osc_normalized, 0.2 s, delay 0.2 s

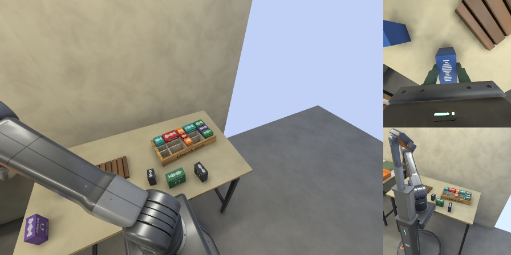R 491 379 70, 0 0 -100, -70 -71 0, 43. Base. Camera -95 -34 769, 64 -32 -70, -44 -90 0

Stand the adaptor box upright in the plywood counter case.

[0.000, 0.000, 0.169, 0.000, 0.000, 0.000, 0.25, 0.000, 0.000, 0.000]
